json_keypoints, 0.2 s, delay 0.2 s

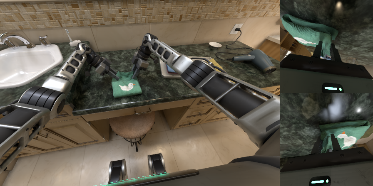R 587 -36 44, -8 45 -89, -98 -20 -2, 29. L 586 64 45, -8 -65 -76, 99 4 -14, 27. Base. Head -8 50. Camera 116 -11 430, 64 -9 -77, -14 -99 0
{"right": {"points": [596.2, -90.1, 151.0, 610.9, -30.8, 44.8, 562.5, -40.8, 44.0]}, "left": {"points": [595.8, 141.8, 135.7, 609.1, 64.7, 41.7, 562.6, 62.9, 48.4]}, "base": [0.0, 0.0, 0.000], "head": [-0.139, 0.873]}

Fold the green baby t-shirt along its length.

{"right": {"points": [596.1, -98.6, 171.5, 619.0, -37.9, 67.5, 570.8, -47.9, 62.8]}, "left": {"points": [591.1, 152.3, 155.5, 617.1, 76.9, 62.5, 567.2, 74.9, 63.6]}, "base": [0.0, -0.1, 0.000], "head": [-0.140, 0.875]}
